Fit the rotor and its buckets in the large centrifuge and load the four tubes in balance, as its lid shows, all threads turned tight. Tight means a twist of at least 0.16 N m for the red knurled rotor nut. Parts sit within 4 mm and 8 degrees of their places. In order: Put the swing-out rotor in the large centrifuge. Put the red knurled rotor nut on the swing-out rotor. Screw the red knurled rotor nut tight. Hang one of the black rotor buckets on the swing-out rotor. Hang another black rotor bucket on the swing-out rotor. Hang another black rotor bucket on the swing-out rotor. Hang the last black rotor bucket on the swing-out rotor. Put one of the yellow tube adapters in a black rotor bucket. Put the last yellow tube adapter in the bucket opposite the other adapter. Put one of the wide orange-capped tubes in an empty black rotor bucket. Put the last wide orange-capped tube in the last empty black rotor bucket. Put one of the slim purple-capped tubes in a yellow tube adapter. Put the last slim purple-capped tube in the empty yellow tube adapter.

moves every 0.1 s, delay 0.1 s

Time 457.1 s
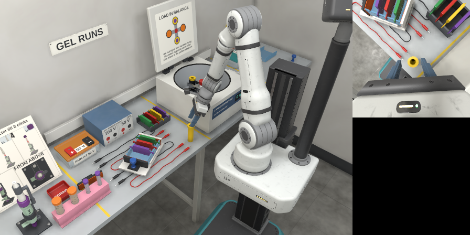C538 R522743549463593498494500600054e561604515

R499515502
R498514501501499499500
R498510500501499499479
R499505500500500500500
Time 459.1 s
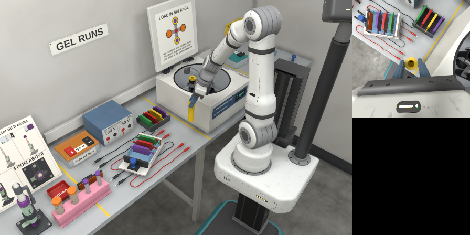C538 R521717555464593506516500599035e571597495

R508454532500517500500
R513462538500517501500
R518471544500516500500
R523483549500516500500
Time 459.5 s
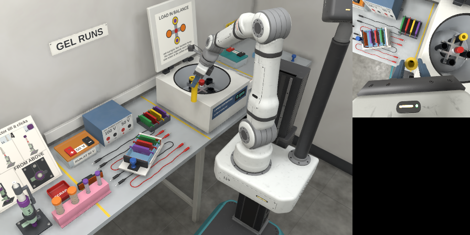C538 R526698569466593515540500592035e576595487

R525495551500517500500
R527506551501517500500
R528513549501516500500
R527518548501516500500
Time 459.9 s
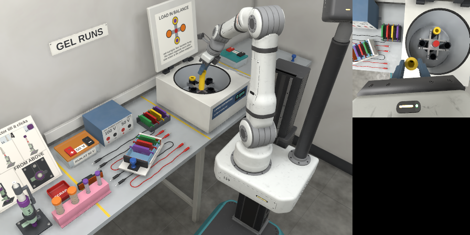C538 R538697591470593522561500579035e575597497

R526521546501516500500
R524524540500512499500
R520525532500508499500
R512522520501504500500
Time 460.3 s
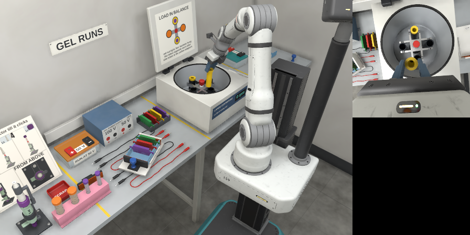C538 R549707611476593528576501565035e575603517

R505516510501502500500
R501509502
hold
hold
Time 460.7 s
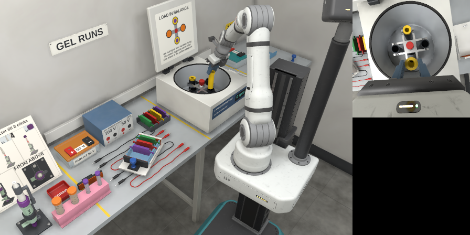C538 R551712614476593529577500563035e575605521

hold
hold
R501502500
R501505500
R501510500
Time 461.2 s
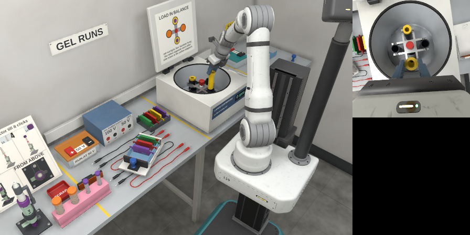C538 R551713613476593529577500563035e575605521

R500514500
R500520500
R500526500
R500531500
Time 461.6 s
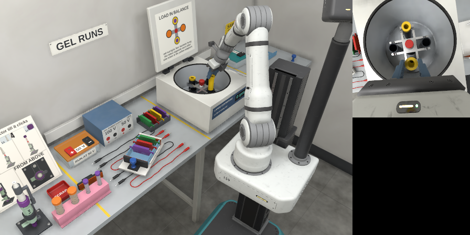C538 R551722614476593529577500563035e574608526

R500532500
R500528499
R500522499
R500515499
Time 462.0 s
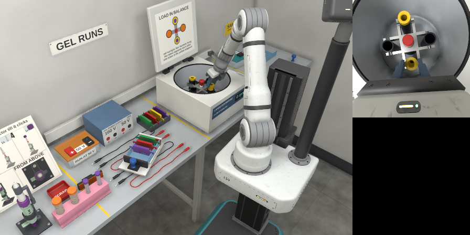C538 R551734614476593529577500563035e573612533

R500510500
R500505500
hold
R500502500
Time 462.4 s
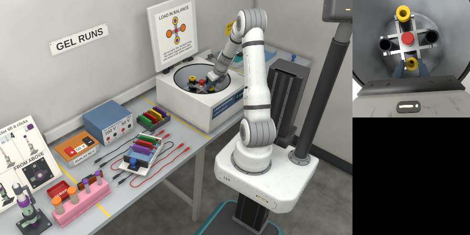C538 R551736614476593529577500563035e573613535

hold
R500502500500500500513
hold
R500501500
hold
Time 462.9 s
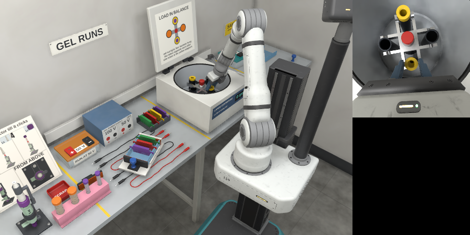C538 R551736613476593529577500563043e573613535

R500497500
hold
R500497500
R500492500
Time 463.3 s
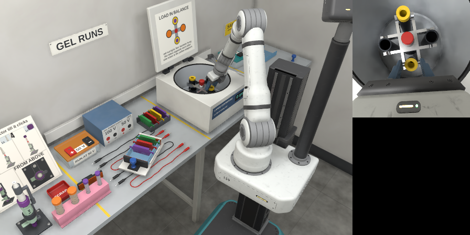C538 R551736614476593529577500564048e573613534

R498485498500500500505
R490477491500499500500
R481471481500498500500
R471473472501497500500
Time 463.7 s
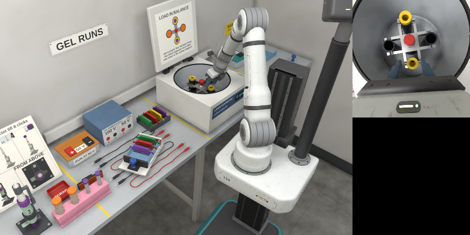C538 R550730612476593529577500564053e573610530

R465479465501495501500
R462485462501493502500
R461488461501491502500
R461491460502490502500
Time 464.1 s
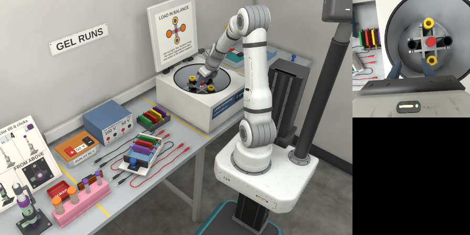C538 R533720596472592529571500570053e569602513

R461493460502489502500
R461495459501489502500
R461495459501488503500
R461496459501488503500
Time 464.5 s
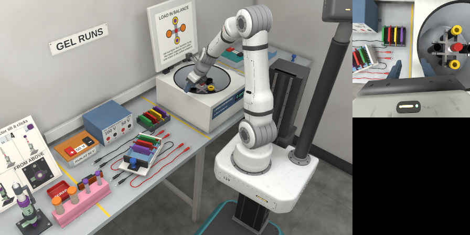C538 R519717581467590527561499579053e567600505

R461498459502488503500
R461499459502489503500
R461499458501489503500
R461499458501488503500
